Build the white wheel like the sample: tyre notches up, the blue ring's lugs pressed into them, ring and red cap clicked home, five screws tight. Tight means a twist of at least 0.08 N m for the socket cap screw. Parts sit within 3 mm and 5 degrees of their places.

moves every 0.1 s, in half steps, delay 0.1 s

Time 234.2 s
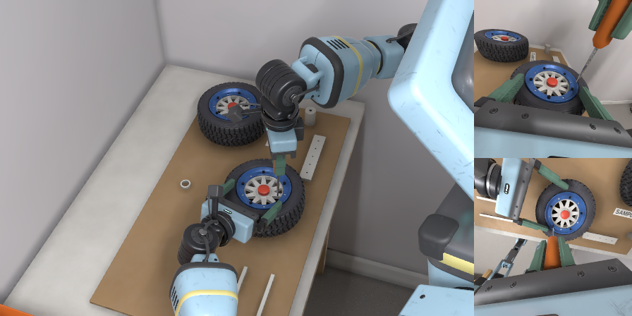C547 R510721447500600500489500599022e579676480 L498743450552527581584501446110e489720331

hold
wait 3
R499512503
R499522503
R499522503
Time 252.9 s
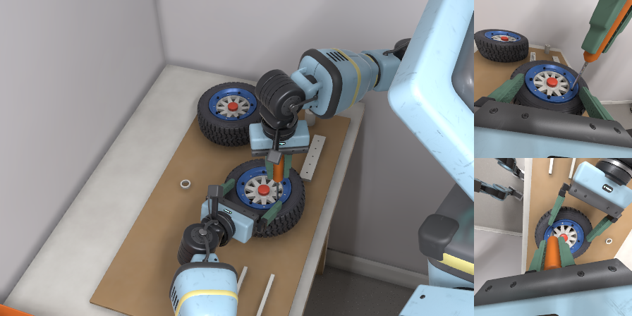C547 R510726447500600500403500524022e579685480 L498743450552527581584501446110e489720332

R499506503499566498500
hold
R500506500502504499500
hold
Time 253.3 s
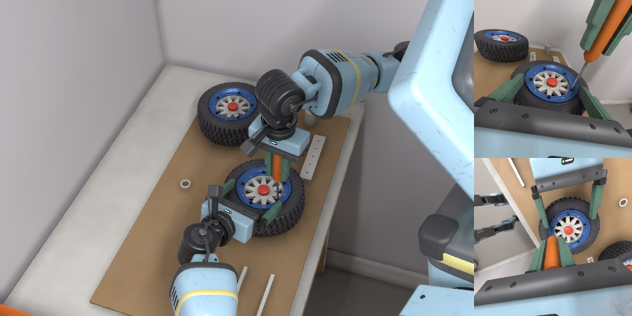C547 R510726447500600500414500551022e578685479 L498743450552527581584501446110e489720332

R499506503500502500500
R499504503500500500500
R499498503500488500500
R499490503500470500500
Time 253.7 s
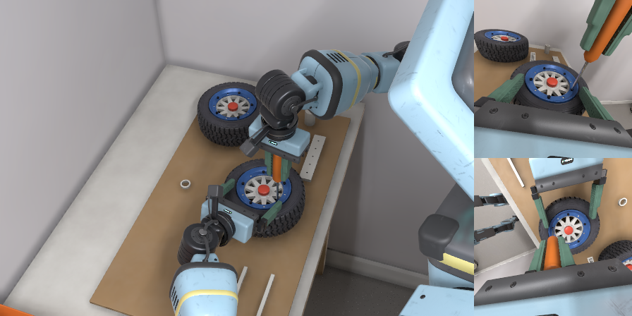C547 R510726447500600500412500547022e578685480 L498743450552526581584501446110e489720331

R499490503500434500500
R500492500503400501500
R500500500503388501500
R498500501500386500500
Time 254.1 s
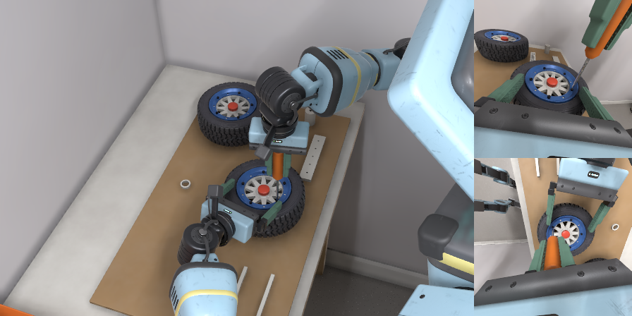C547 R510725447500600500400500494022e579683480 L498743450552527581584501446110e489720331

R498500501500386500500
R500502500500386500500
R501502502500386500500
R499500503500386500500
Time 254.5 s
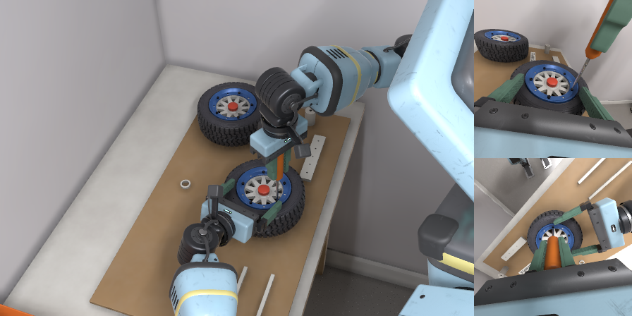C547 R510725447500600500449500414022e579681480 L498743450552527581584501446110e489720331

R498500501501384502500
R500502500501386502500
R501502502500386500500
R498500501500386500500
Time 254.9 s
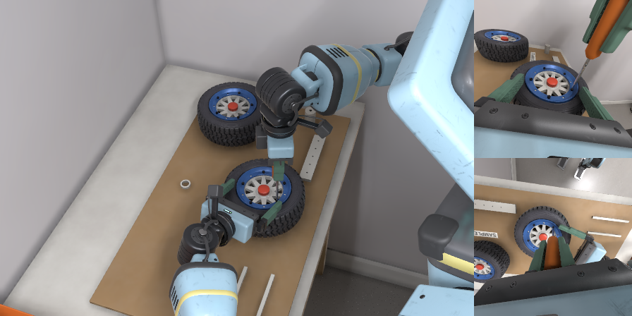C547 R510725447500600500524500403022e579680481 L498743450552527581584501446110e489720331

R498500501500384500500
R498500501500386500500
R498500501500386500500
R500502500501384502500
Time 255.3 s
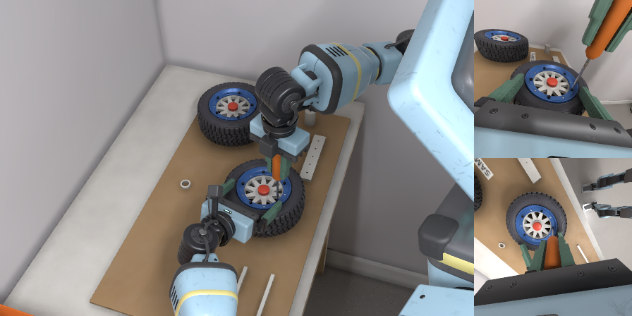C547 R510725447500600500590500456022e579679480 L498743450552527581584501446110e489720331

R500502500501384502500
R499500503500384500500
R498500501500386500500
R498500501500386500500
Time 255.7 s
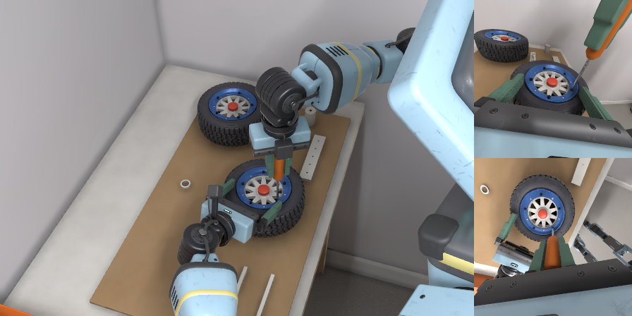C547 R510725447500600499591500541022e579678481 L498743450552527581584501446110e489720331

R500500500503386501500
R500500500503384501500
R498500501500384500500
R498502501500396500500
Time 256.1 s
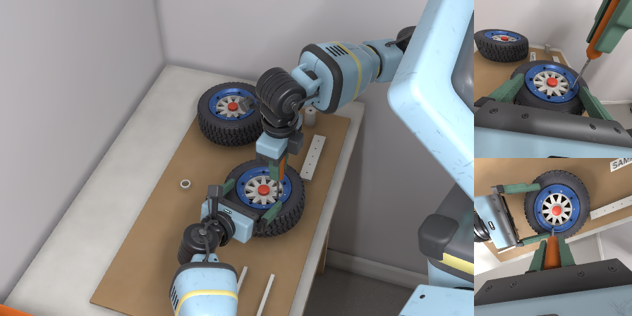C547 R510725447500600500527500596022e579678481 L498743450552527581584501446110e489720331

R498510501500438500500
R498516501500490500500
R500512500500550500500
R501506502500592500500
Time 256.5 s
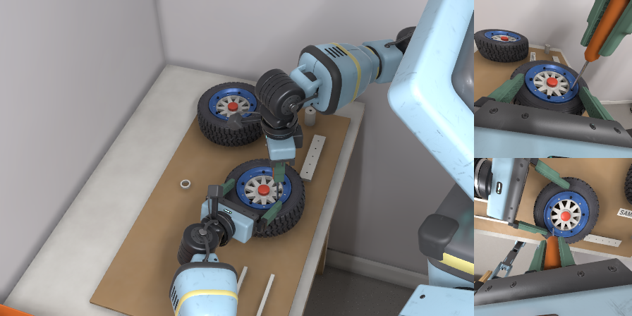C547 R510726447500600500505500600022e579678481 L498743450552527581584501446110e489720332

R499506503499610498500
R499506503499614498500
R501506502500614500500
R501506502500612500500
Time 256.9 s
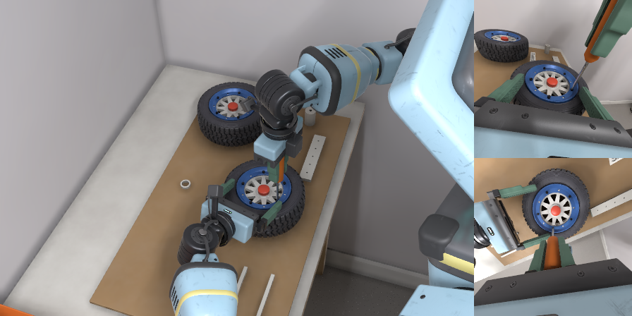C547 R510727447500600500577500563022e579679481 L498743450552526581584501446110e489720332

R499506503499614498500
R499506503499614498500
R501506502500614500500
R501506502500612500500
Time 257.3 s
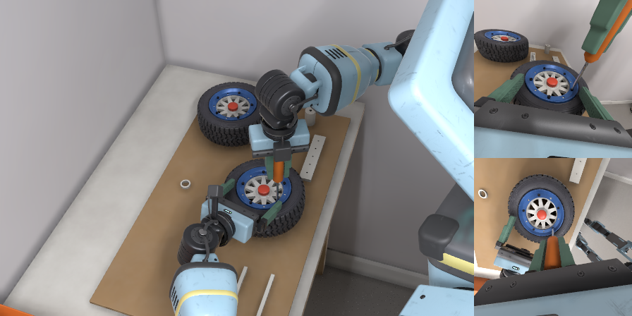C547 R510727447500600500599500483022e579680481 L498743450552526581584501446110e489720332

R499506503499612498500
R498506501499614498500
R500506500500614500500
R501506502500614500500
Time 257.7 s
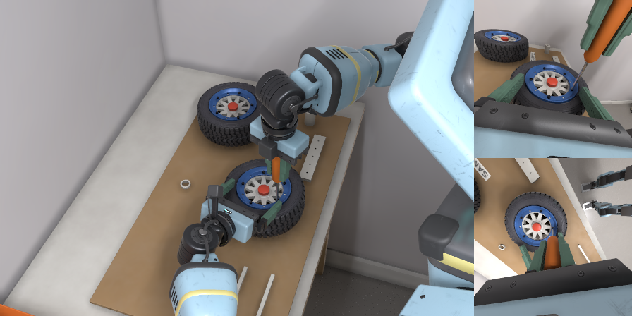C547 R510727447500600500561500421022e579681480 L498743450552526581584501446110e489720332

R499506503499614498500
R499506503499616498500
R498506501499620498500
R499506503500620500500
